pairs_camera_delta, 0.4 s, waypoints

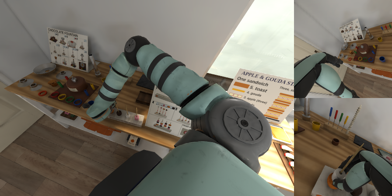R -233 64 615, -35 46 81, 45 -68 58, 22, tips 13 22 104, 18 57 106, 3 55 105. L -349 -51 124, -7 62 78, 62 63 -46, 81, tips 13 10 103, 18 -89 104, 3 -90 105. Base. Head -39 47. Camera 606, 7 -63 -78

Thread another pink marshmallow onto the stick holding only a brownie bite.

R: position x=+28 y=-100 z=-105 rotation rx=-0.5 ry=+5.4 rz=+6.6 grip=+18 thumb thumb_x=+0 thumb_y=-8 thumb_z=+0 index index_x=+0 index_y=+8 index_z=+0 middle middle_x=+0 middle_y=+10 middle_z=+0 | L: position x=+0 y=+0 z=+0 | base forward=+0 left=+0 turn_left=+0.0
